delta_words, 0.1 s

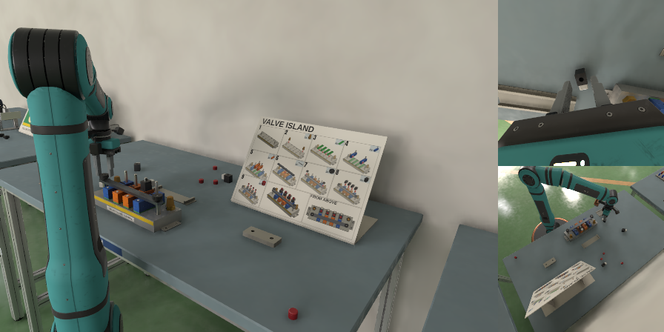R -487 416 1150, 1 100 0, 98 -1 -20, 36. Camera 469, 1 31 95, 100 -4 0

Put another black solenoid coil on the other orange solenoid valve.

R down 4 tipaway 0
